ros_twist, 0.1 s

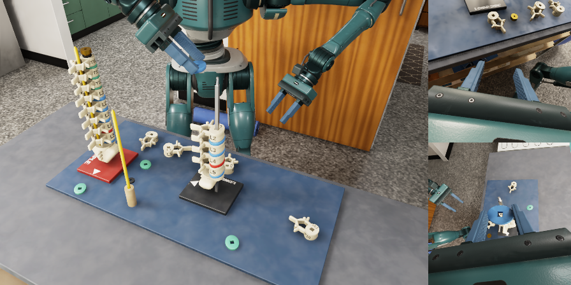R 576 -43 393, 17 70 -69, 97 -23 0, 45. L 356 199 113, 35 -62 -70, -87 -49 0, 55. Base. Camera 1246 -26 701, -79 3 -61, 3 100 0

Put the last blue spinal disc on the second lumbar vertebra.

right_twist: {linear: {x: 0.036, y: 0.120, z: -0.010}, angular: {x: 0.00, y: 0.00, z: 0.00}}
right_gripper: {position: 0.037}
left_twist: {linear: {x: 0.000, y: 0.000, z: 0.000}, angular: {x: 0.00, y: 0.00, z: 0.00}}
left_gripper: {position: 0.055}
cmd_vel: {linear: {x: 0.000, y: 0.000}, angular: {z: 0.00}}
